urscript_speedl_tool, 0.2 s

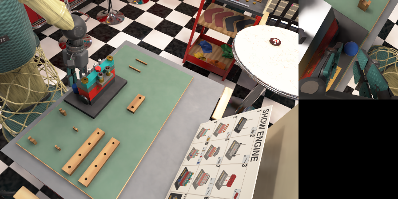R -238 656 560, -7 97 -25, -96 0 27, 34. Base. Camera 724, 8 80 60, 100 -10 0

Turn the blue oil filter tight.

speedl(in_tool([0.002, 0.003, 0.000, 0.04, 0.00, -0.08]), a=5)
rq_move(162)
set_base([0.000, 0.000, 0.00])
